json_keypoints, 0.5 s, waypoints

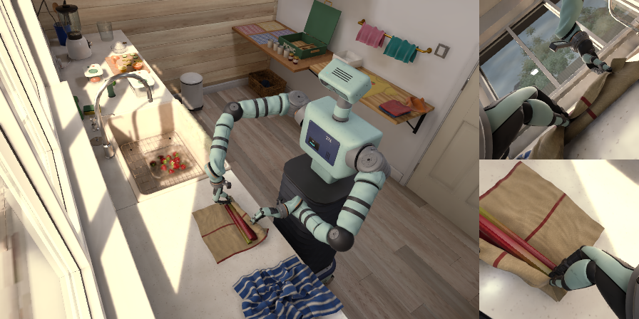R 474 -97 955, -68 21 -70, 70 -7 -71, 0, tips 12 35 105, 19 42 105, 4 44 105. L 431 46 948, 73 -17 -67, -67 6 -74, 0, tips 13 -34 106, 18 -44 106, 3 -42 106. Base. Camera 966 700 2063, -41 -62 -67, -86 51 6
{"right": {"points": [555.7, -122.3, 1038.8, 466.9, -96.0, 961.9, 480.9, -97.5, 947.8], "thumb": [11.7, 35.4, 104.8], "index": [18.9, 41.8, 105.4], "middle": [4.1, 44.0, 105.4]}, "left": {"points": [343.5, 66.2, 1028.0, 423.9, 46.2, 940.6, 437.2, 45.0, 955.4], "thumb": [12.5, -33.8, 105.9], "index": [17.7, -44.2, 106.0], "middle": [2.6, -41.6, 105.7]}, "base": [0.0, 0.0, 0.000]}

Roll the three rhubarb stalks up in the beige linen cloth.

{"right": {"points": [555.9, -122.4, 1038.8, 467.0, -96.0, 961.9, 481.1, -97.5, 947.8], "thumb": [15.0, 57.8, 94.4], "index": [16.3, 29.0, 99.4], "middle": [4.2, 37.7, 102.3]}, "left": {"points": [371.3, 77.8, 1061.1, 428.3, 49.2, 958.9, 444.7, 47.8, 970.4], "thumb": [15.7, -62.2, 94.1], "index": [16.1, -27.4, 99.2], "middle": [3.7, -35.1, 102.2]}, "base": [0.0, -0.1, 0.000]}
